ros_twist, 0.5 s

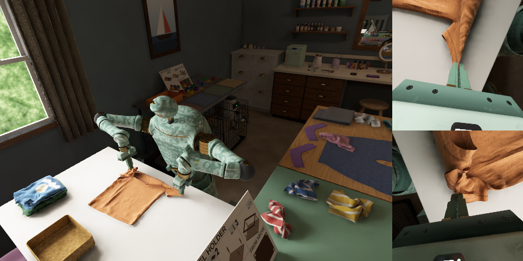R 401 -167 33, 7 18 -98, 100 0 7, 4. L 396 234 32, 6 -19 -98, -100 -2 -6, 2. Base. Camera 1071 877 920, -69 -53 -49, -58 81 -6

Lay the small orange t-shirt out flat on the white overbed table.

right_twist: {linear: {x: -0.001, y: -0.001, z: -0.001}, angular: {x: 0.00, y: 0.00, z: 0.01}}
right_gripper: {position: 0.002}
left_twist: {linear: {x: 0.000, y: 0.000, z: 0.000}, angular: {x: -0.01, y: 0.01, z: -0.01}}
left_gripper: {position: 0.000}
cmd_vel: {linear: {x: 0.000, y: 0.000}, angular: {z: 0.000}}
